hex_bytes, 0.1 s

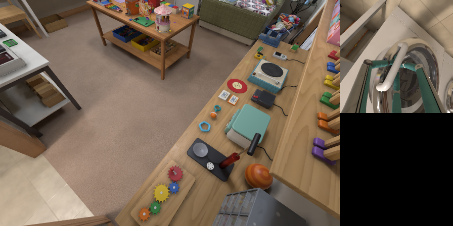R -2081 1224 -1451, -41 59 -70, 86 0 -51, 10, tips 0 -2 195, -13 3 192, 17 -8 190. Base. Camera 1661, 5 83 56, 100 -6 0

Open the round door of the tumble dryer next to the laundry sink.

8908A473E81180E80DF788007B182286984E82C78A8448318027FC7FF
